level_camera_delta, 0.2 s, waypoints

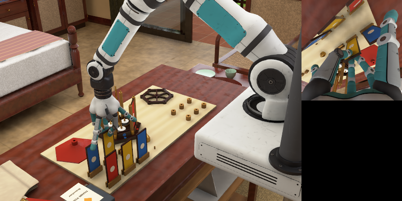R -183 729 1095, -1 100 1, -79 -1 62, 4, tips 0 -10 147, 104 -34 137, 7 8 148, -7 8 148, -107 -35 135. Base. Camera 875, -2 49 87, 100 4 0

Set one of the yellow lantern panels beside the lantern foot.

R500477502500499500496t500502498i504499496m497497498r503497498l498500499 B500500500
